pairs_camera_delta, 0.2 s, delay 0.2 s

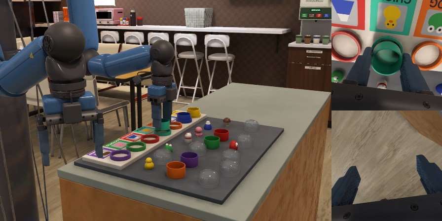R -187 88 753, 0 96 27, 93 -11 36, 94. L -12 36 1208, 0 96 27, 55 -22 80, 47. Base. Camera 1226, -1 -96 -27

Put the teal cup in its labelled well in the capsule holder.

R: position x=+0 y=+0 z=+0 | L: position x=+0 y=+15 z=+4 grip=+12
